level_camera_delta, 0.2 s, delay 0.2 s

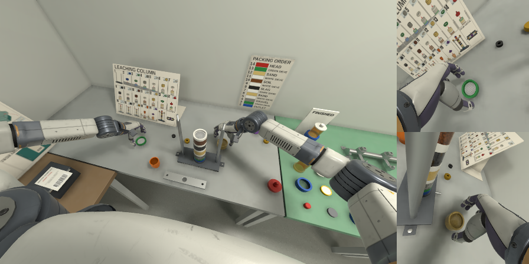R 129 593 430, 0 100 0, -75 0 67, 75, tips 15 2 124, 24 92 126, 6 92 125, -10 40 66, -21 39 59. L -319 607 452, 0 100 0, -26 0 -97, 77, tips 15 -1 124, 24 -93 125, 6 -93 125, -10 -40 65, -21 -39 60. Base. Head 15 51. Camera 654, 0 78 63, 100 0 0

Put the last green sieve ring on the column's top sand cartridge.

R501531499500500500483t500509500i500493500m500491500r500500500l500500500 L500500500500500500501t500501500i500500500m500500500r500500500l500500500 B500500500
